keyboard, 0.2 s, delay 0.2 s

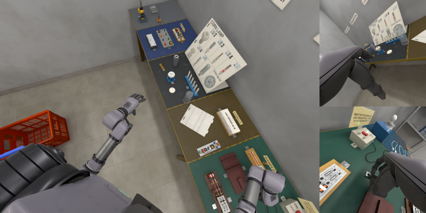R 591 851 -205, 0 100 0, 42 0 -91, 2, tips 15 34 108, 22 57 109, 5 44 64, -12 41 56, -27 39 52. L -134 725 283, 18 94 29, -49 34 -80, 96, tips 15 12 123, 26 -105 124, 5 -106 125, -16 -106 122, -40 -102 103. Base. Camera 885, 0 93 36, 100 0 0

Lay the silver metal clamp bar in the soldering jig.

R> a7 r8 q4 x2
